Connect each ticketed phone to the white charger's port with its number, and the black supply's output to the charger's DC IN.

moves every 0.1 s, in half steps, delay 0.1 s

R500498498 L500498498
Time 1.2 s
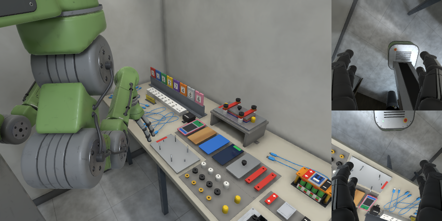C532 R460634422500600500407500538126t518426647i518574647m482574647r482426647e457586347 L379634456500600500592500462126t518574647i518426647m482426647r482574647e366593383

hold
hold
R498500498 L498500498
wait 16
Re500498500 Le502510502
Rt500501500i500499500m500499500r500501500 Lt500499500i500501500m500501500r500499500
R501498496500490500500t500507500i500494500m500494500r500506500 L509498494500510500500t500493500i500507500m500507500r500493500
R503496495500478500500t500512500i500488500m500488500r500512500 L519496487500524500500t500488500i500512500m500512500r500488500e499502494
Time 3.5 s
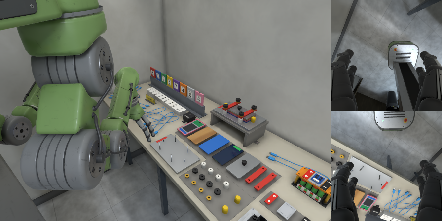C532 R460634422500600500407500538126t518426647i518573647m482573647r482427647e457586347 L379634456500600500592500462126t518574647i518426647m482426647r482574647e366594384

R506496491500456500500t500511500i500489500m500489500r500511500 L538494475500524500500t500489500i500511500m500511500r500489500
R509494487500434500500t500509499i500490499m500490499r500510499 L554490464t500491500i500511500m500511500r500489500
R511492486502418500500t500506500i500489500m500489500r500511500e500502490 L568488457500504500500t500494500i500511500m500511500r500489500e494484480
R511492484502410500500t500505500i500489500m500489500r500511500e500512490 L575488452500502498500t500495500i500511500m500511500r500489500e493476482
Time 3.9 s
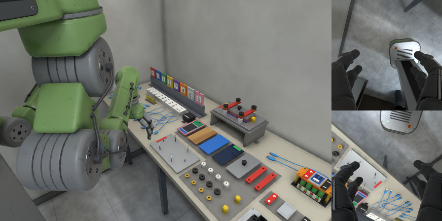C532 R462633421500600500400500510105t518440647i518560647m482560647r482440647e457584346 L386633452500600500587500450105t518560647i518440647m482440647r482560647e366594382

R511492486500404500500t500505500i500488500m500488500r500512500e500508492 L575488454500502498500t500495500i500511500m500511500r500489500e492480488
R513492486500404498500t500507500i500489497m500489497r500511497e500500492 L570488457t500494500i500511497m500511497r500489497e495482495
R513492486500404498500t500508500i500489493m500489493r500511493e500500490 L558490465500492498500t500492500i500511493m500511493r500489493e496482499
R511492484500404500500t500508500i500487486m500487486r500513486e498504489 L540494475498484498500t500491499i500512487m500512487r500488487
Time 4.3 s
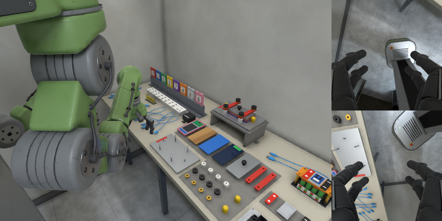C532 R464631419500600500415500447083t518447647i518546646m482546646r482454646e457585344 L402630443500600501586501449084t518553647i518453646m482453646r482547646e364590379

R511494486500408500500t500508497i500488487m500488487r500512487e500502492 L521496486498484500500t500491497i500512487m500512487r500488487
R509492487500414500500t500509493i500489491m500489491r500511491e500502492 Lt500491494i500511491m500511491r500489491
R508494489500430498500t500509490i500490496m500490496r500510496 L500498498t500491491i500511496m500511496r500489496
R506496491500450498500t500512487i500491499m500491499r500509499 L498500498500500498500t500489487i500509499m500509499r500491499
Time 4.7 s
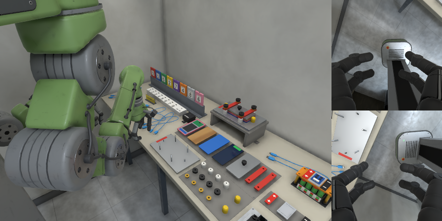C532 R467630416499600501465500406056t518458644i518530632m482530632r482470632e457586342 L407629440499600500590500457056t518542644i518469632m482469632r482531632e365589380

R503496495500472500500t500511491i500488500m500488500r500512500 Lt500489489i500511499m500511499r500489499
Rt500509495i500495500m500495500r500505500 Lt500492493i500506499m500506499r500494499
R498500498500498500500t500506498i500495500m500495500r500505500 Lt500494498i500506499m500506499r500494499
Rt500505499i500496499m500496499r500504499 Lt500495500i500504500m500504500r500496500
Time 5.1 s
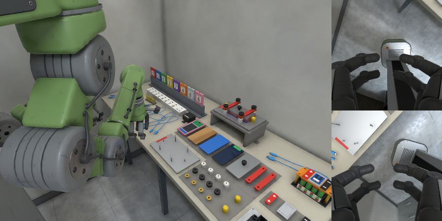C532 R467629415500600500488500401031t518472631i518519631m482519631r482481631e456585341 L407629439500600500590500457032t518528630i518481631m482481631r482519631e364589379

Rt500505500 Lt500495500
Rt500507500i500498500m500498500r500502500 Lt500493500
Rt500506500 Lt500494500
R498498498t500506499 Lt500494500
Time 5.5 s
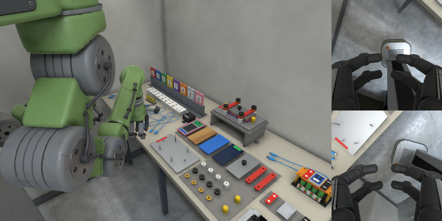C532 R467630415500600500488500401021t518479631i518515630m482515630r482485630e456585340 L407629439500600500590500457021t518522630i518484631m482484631r482516631e364589379

Rt500501499i500498499m500498499r500502499 Lt500499500i500501500m500501500r500499500
Rt500501500i500499500m500499500r500501500 Lt500498499i500505498m500505498r500495498
R500498498t500501500i500498499m500498499r500502499 Lt500498500i500501500m500501500r500499500
Ri500501500m500501500r500499500 Li500499500m500499500r500501500
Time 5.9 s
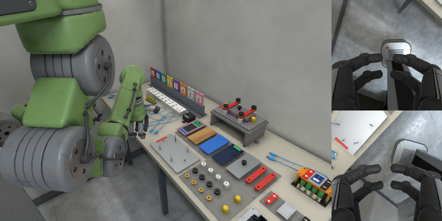C532 R467629415500600500488500401016t518483630i518514630m482514630r482486630e456585340 L407629439500600500590500457016t518517630i518486630m482486630r482514630e364589379

B501499499
B504496495
B511490488
B519482480
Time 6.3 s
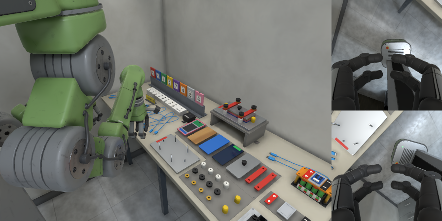C532 R468629415500600501488500401015t518484630i518515630m482515630r482485630e457585340 L408629440500600500590500457014t518515630i518485630m482485630r482515630e365589380

L508500502 B526475473
B531469466
B537463459
B542458454
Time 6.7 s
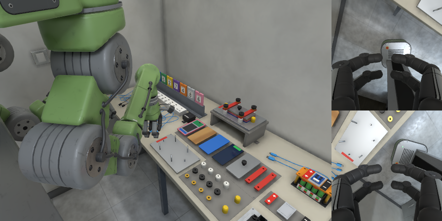C532 R485629415500600501481501402015t518484630i518515630m482515630r482485630e469585342 L426629444501600500587499450014t518515630i518485630m482485630r482515630e380589388

B545454450
B547451446
B550448443
B551447443
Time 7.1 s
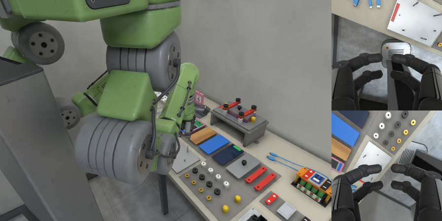C532 R518629412500600500467500406015t518484630i518515630m482515630r482485630e492585342 L465629449501600500579499439014t518515630i518485630m482485630r482515630e410589400

B551447443
B550448444
B548450446
B546453448
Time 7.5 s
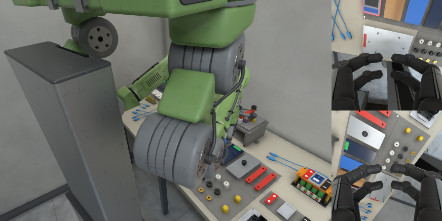C532 R557630403500600500452500412015t518484630i518515630m482515630r482485630e519585338 L510629448500600500568500427014t518515630i518485630m482485630r482515630e448589408

B542457452
B537463458
B532468464
B526474471
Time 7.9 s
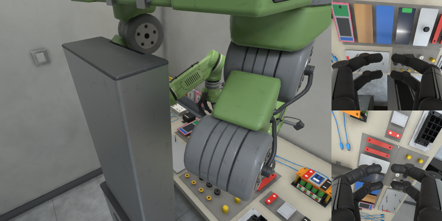C532 R587629390500600501441500420015t518484630i518515630m482515630r482485630e540585330 L547629441500600500557500418014t518515630i518485630m482485630r482515630e479589410

B520480478
B514487486
hold
hold
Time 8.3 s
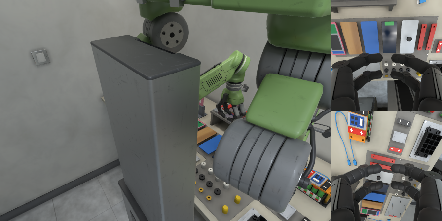C532 R602629382500600501435500424015t518484630i518515630m482515630r482485630e550585326 L565629436500600500552500414014t518515630i518485630m482485630r482515630e495589409

hold
hold
hold
hold
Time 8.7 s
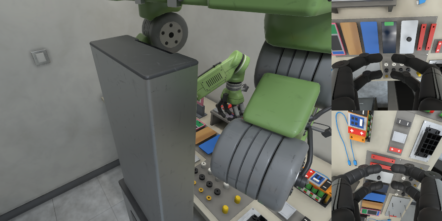C532 R600629382500600500435501424015t518484630i518515630m482515630r482485630e551585326 L564629436501600500552500414014t518515630i518485630m482485630r482515630e495589410

hold
hold
hold
hold
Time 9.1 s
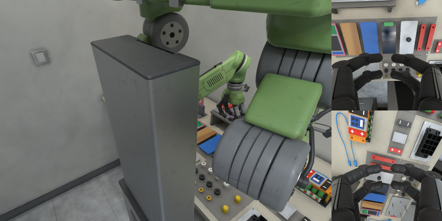C532 R602629382500600501435500424015t518484630i518515630m482515630r482485630e551585326 L565629436500600500551500414014t518515630i518485630m482485630r482515630e496589410

hold
R498506500e500508500 L498506500e500508500
R500520498e500520500 L500520498e500520500
R500536498e500536500 L500536498e500536500
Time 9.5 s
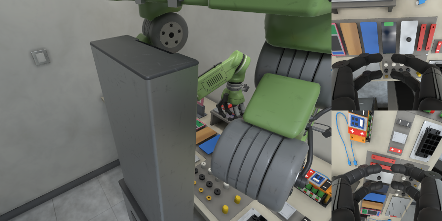C532 R601630382500600501435501424015t518484630i518515630m482515630r482485630e551585326 L565630436500600500551500414014t518515630i518485630m482485630r482515630e496589410

R500548500e500546500 L500548500e500546500
R498558500e500554500 L498558500e498554500
R498554500e500552500 L498554500e498554500
R498548500e500550500 L498550498e500550500
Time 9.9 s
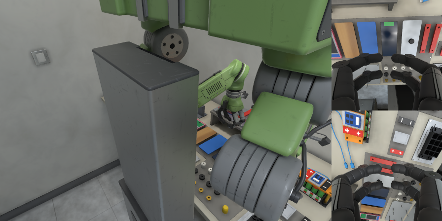C532 R601639382500600500435500424015t518484630i518515630m482515630r482485630e551594326 L565639436500600500551500414014t518515630i518485630m482485630r482515630e496598410

R498544500e500548500 L498546500e500548500
R498546498e500548500 L498546498e500548500
R498548498e500548500 L498546500e500548500
R498544498e500546500 L498544498e500546500
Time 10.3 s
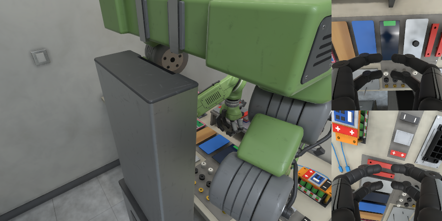C532 R601649382500600501435500424015t518484630i518515630m482515630r482485630e551604326 L565650436500600500552500414014t518515630i518485630m482485630r482515630e496609410

R498534500e500540500 L498534500e502540500
R498520500e502526500 L500520500e502526500
L500506500
hold
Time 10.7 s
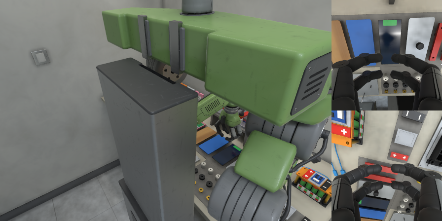C532 R601657382500600500435500424015t518484630i518515630m482515630r482485630e551612326 L565657436500600500551500414014t518515630i518485630m482485630r482515630e496617410

hold
hold
R520502502 L515502497500508500500
R546504505 L536506493500518500500
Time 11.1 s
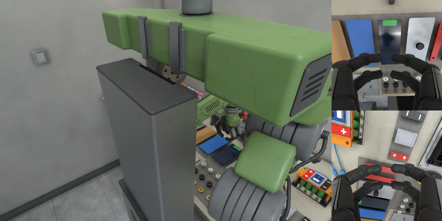C532 R601657382500600501435500424015t518484630i518515630m482515630r482485630e551612326 L565657436500600500552500414014t518515630i518485630m482485630r482515630e496617410

R582506510 L566512487500532500500
R609508514 L591516482500544500500
R627510517500502500500 L611518477500548500500
R625510515 L619520475500546498500
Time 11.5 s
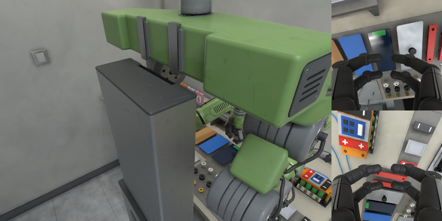C532 R616658384500600500435500424015t518484630i518515630m482515630r482485630e560612334 L577659434500600500533500406014t518515630i518485630m482485630r482515630e506617413

R598506512 L624520474500542498500
R566502507 L622520472500538498500
R530500502501500496500 L616524472499544496500
L607532475499554496500
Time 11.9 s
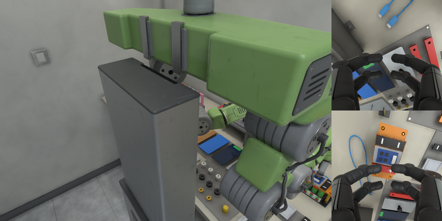C532 R637660387499600500435499424015t518484630i518515630m482515630r482485630e574611343 L602664429498600500504501400014t518515630i518485630m482485630r482515630e528615415

L592546480499558496500
L575558484499556496500
L551556492499542496500
L529542496501524496500
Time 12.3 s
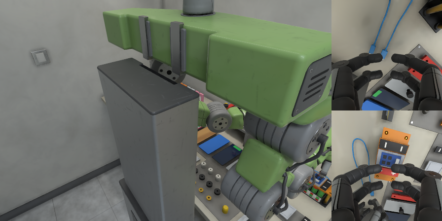C532 R638660386500600500435500424015t518484630i518515630m482515630r482485630e575611343 L621673424499600500466500406014t518515630i518485630m482485630r482515630e545612416

L511522498500510498500
L500508498500504498500
hold
hold
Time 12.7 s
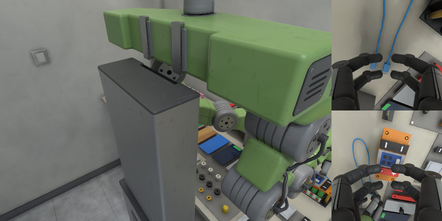C532 R638660387500600500435500424015t518484630i518515630m482515630r482485630e575611343 L626679423499600500455500411014t518515630i518485630m482485630r482515630e549612415

L496512497498498498500
L495530495498496498500
L493544494500494500500
L493546494
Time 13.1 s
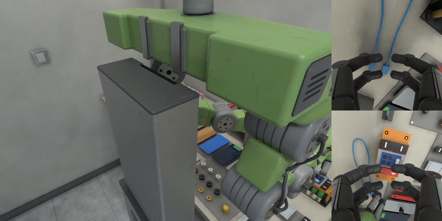C532 R638660387500600500435500424015t518484630i518515630m482515630r482485630e575611343 L625682423500600500456500410014t518515630i518485630m482485630r482515630e548614415

L495538497500498498500
L495530497m500499502
L492526498m500497505
L491524496m500498506
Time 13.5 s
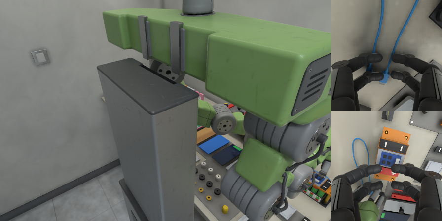C532 R638660387500600500435501424015t518484630i518515630m482515630r482485630e575611344 L626687423501600501458502409014t518515630i518485630m482488624r482515630e548615415

Lm500497507
Lt500500501m500497508
L491520496t500499500i500502499m500495507r500498499
L491512496t500497499i500506497m500498505r500494497
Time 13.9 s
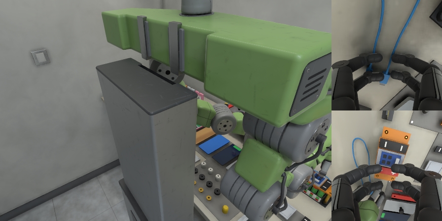C532 R638660387500600500435501424015t518484630i518515630m482515630r482485630e575611344 L626687423501600501458502409014t518515630i518485630m482488624r482515630e549615415

L491502496t500495498i500508496m500501504r500492496
L497490495498498502500t500501501i500498501m500497507r500502501
L506482493m500497507r500504502
L510486492m500497506
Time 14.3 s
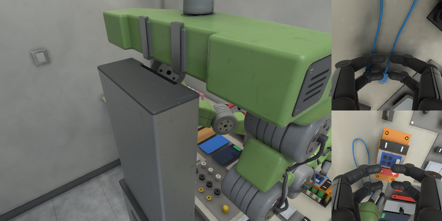C532 R638660387500600500435500424015t518484630i518515630m482515630r482485630e575611344 L626686422500600501458501409008t518513629i518489629m482486628r482512629e549615415

L509496494r500502501
L503508496m500500499
L500512500m500501498
L498510502
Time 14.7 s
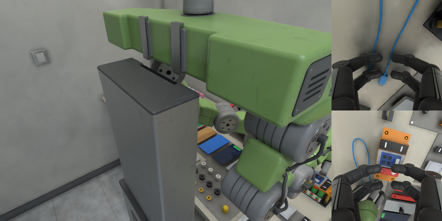C532 R638660386500600500435500424015t518484630i518515630m482515630r482485630e575611343 L628686421500600500458500409014t518515630i518485630m482484632r482515631e551613415

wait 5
L496502501m500500501
hold
hold
Lt500495500i500505500m500505500r500495500
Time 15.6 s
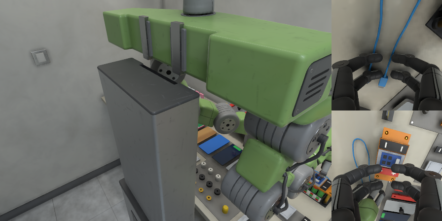C532 R638660386500600500435500424015t518484630i518515630m482515630r482485630e575611343 L628687421500600500458500409014t518515630i518485630m482485630r482515631e551614415

L496500499
Lm500505500r500495500
Lt500497500i500505500m500505500r500495500
Lt500497500i500505500m500505500r500495500
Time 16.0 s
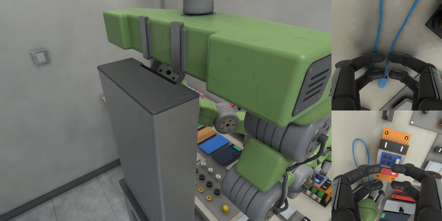C532 R638660387500600500435500424015t518484630i518515630m482515630r482485630e575611344 L627687421500600500458501409005t518511630i518489630m482489631r482511631e551614415

Lt500497500i500505500m500505500r500495500
Lt500496500i500505500m500505500r500495500
L498500502t500496500i500505500m500499500r500499500
Lt500496500i500505500m500500499
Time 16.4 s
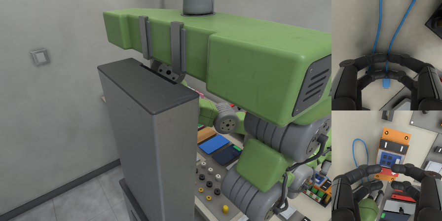C532 R638660386500600500435500424015t518484630i518515630m482515630r482485630e575611344 L627687421500600500458500409000t518508631i518494631m482493631r482507632e551614415

Lt500495500i500506499
Lt500499499i500503498m500502499r500498499
Lt500496497i500507495m500507497r500493496
Lt500493494i500512491m500512493r500488493
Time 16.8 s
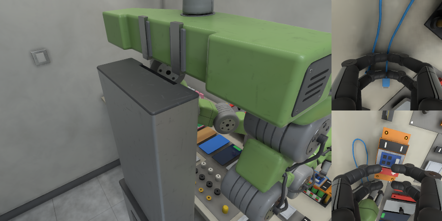C532 R638660386500600500435500424015t518484630i518515630m482515630r482485630e575611344 L627687421501600500458500409000t518507632i518495633m482492631r482507631e551614415

Lt500491494i500515490m500514492r500485491
Lm500514491
L498500502r500486491
hold
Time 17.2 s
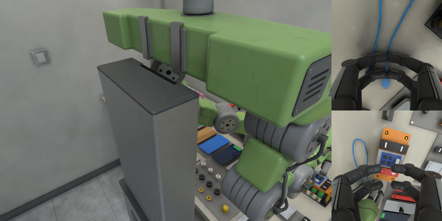C532 R638660386500600500435500424015t518484630i518515630m482515630r482485630e575611344 L627687421501600500458500409000t518507631i518495632m482493631r482506631e551614415

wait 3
L498498502
hold
L498492502
L498480500
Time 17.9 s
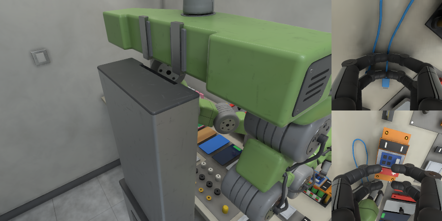C532 R638660387500600500435500424015t518484630i518515630m482515630r482485630e575611344 L627687421500600500458500409000t518507631i518495632m482493631r482506631e551614415

L496462499
L492442500
R497498504 L477424502500492500500
R496498509 L459412502500480500500
